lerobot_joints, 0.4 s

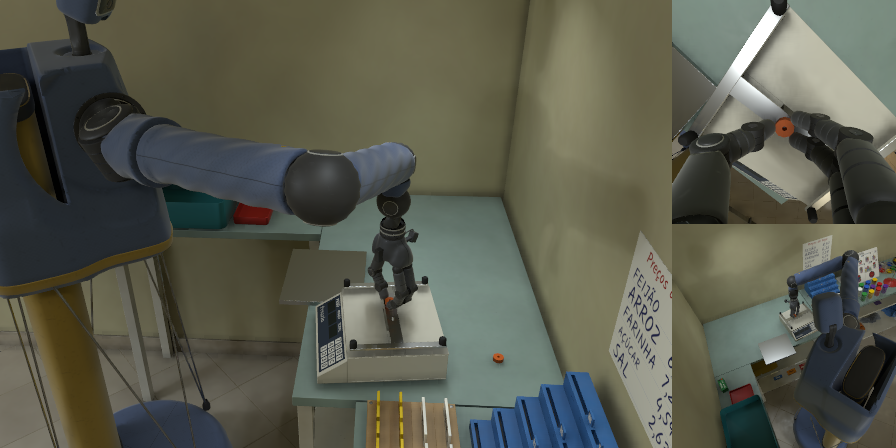R joints 113 68 -127 118 -72 -1 -145, 604 -481 131, 1 0 -100, 21 -98 0, 18, tips 0 -22 177, 15 18 177, -15 17 177. Torso joints 746. Base. Camera -79 -1553 1048, 39 78 -49, 89 -45 -1
{"j1.pos": 112.7, "j2.pos": 68.5, "j3.pos": -126.8, "j4.pos": 118.0, "j5.pos": -72.4, "j6.pos": -0.5, "j7.pos": -145.1, "grip.pos": 12, "thumb_x.pos": 0.0, "thumb_y.pos": -22.4, "thumb_z.pos": 176.5, "index_x.pos": 15.2, "index_y.pos": 17.8, "index_z.pos": 177.2, "middle_x.pos": -15.2, "middle_y.pos": 17.5, "middle_z.pos": 176.9, "t1.pos": 745.6, "forward.pos": 0.0, "left.pos": 0.0, "turn_left.pos": 0.0}

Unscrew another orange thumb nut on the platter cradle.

{"j1.pos": 110.9, "j2.pos": 68.7, "j3.pos": -124.3, "j4.pos": 117.7, "j5.pos": -73.6, "j6.pos": -0.6, "j7.pos": -101.4, "grip.pos": 14, "thumb_x.pos": 0.0, "thumb_y.pos": -22.9, "thumb_z.pos": 175.5, "index_x.pos": 15.2, "index_y.pos": 20.3, "index_z.pos": 177.2, "middle_x.pos": -15.2, "middle_y.pos": 19.1, "middle_z.pos": 176.9, "t1.pos": 745.5, "forward.pos": 0.2, "left.pos": -0.1, "turn_left.pos": 0.0}
